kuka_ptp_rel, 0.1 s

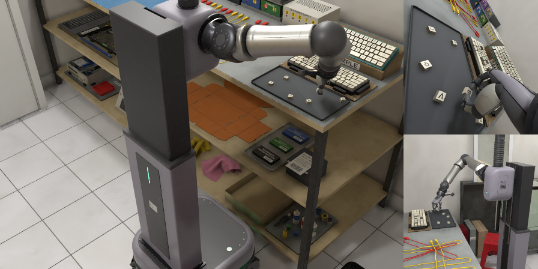R joints 148 68 -1 121 -89 -14 -2, 415 -238 34, 0 -1 -100, 78 62 -1, 6, tips 14 26 91, 15 51 92, 5 37 53, -8 35 48. Torso joints 800. Base. Camera -784 -1043 976, 50 60 -62, 75 -66 -4

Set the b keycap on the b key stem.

PTP_REL {A1 -4.71, A2 4.75, A3 7.97, A4 1.50, A5 -13.37, A6 -8.46, A7 15.97}
GRIP(0.0)
